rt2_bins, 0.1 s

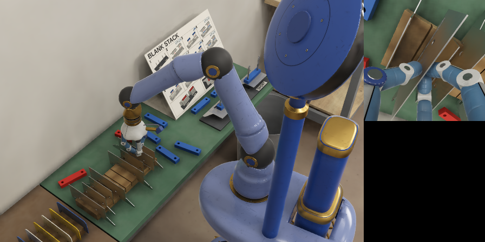R 478 82 97, -1 0 -100, 16 99 0, 4, tips 0 -12 145, 8 5 146, -8 5 145. Base. Camera -226 1026 1379, 34 -63 -70, -88 -47 -1

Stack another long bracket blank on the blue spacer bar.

0 130 128 128 128 128 128 249 128 128 128 128 128 128 128 128 128 128 128 128
